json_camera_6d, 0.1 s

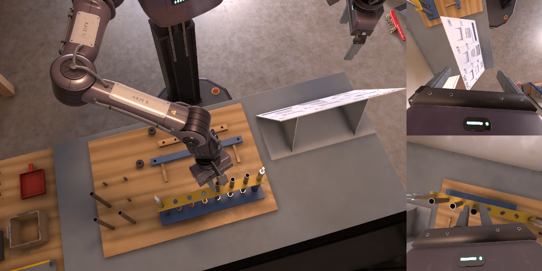R 43 146 1010, 22 63 75, -84 51 -18, 23. L 381 -261 900, 3 38 92, 6 -92 38, 110. Base. Camera 1216, -3 -39 -92
{"right": {"position": [0.043, 0.146, 1.010], "rotation": [0.497, 0.589, -0.637, -0.840, 0.511, -0.183], "gripper": 0.023}, "left": {"position": [0.381, -0.261, 0.900], "rotation": [-0.998, -0.047, 0.052, 0.063, -0.922, 0.383], "gripper": 0.110}, "base": [0.000, 0.000, 0.000]}

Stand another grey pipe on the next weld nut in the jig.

{"right": {"position": [0.042, 0.141, 1.000], "rotation": [0.498, 0.589, -0.637, -0.840, 0.511, -0.183], "gripper": 0.028}, "left": {"position": [0.381, -0.261, 0.900], "rotation": [-0.998, -0.046, 0.052, 0.063, -0.922, 0.382], "gripper": 0.110}, "base": [0.000, 0.000, 0.000]}
